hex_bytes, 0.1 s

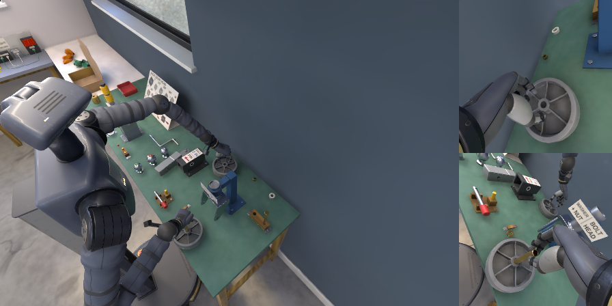R -235 1028 453, 2 100 7, 26 -7 96, 8, tips 15 36 124, 24 59 125, 6 58 125, -10 42 56, -22 42 51. L -49 1093 880, 0 100 0, -100 0 9, 28, tips 15 -17 125, 15 -76 126, 6 -44 74, -10 -40 66, -22 -39 59. Base. Camera 1178, -1 76 65, 100 2 0

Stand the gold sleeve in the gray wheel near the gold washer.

7FF80A80F80A7F6801FFF800800800800800800800800800800800800800800800800800800800800800B57800800800800800800800800800800800800800800800800800800
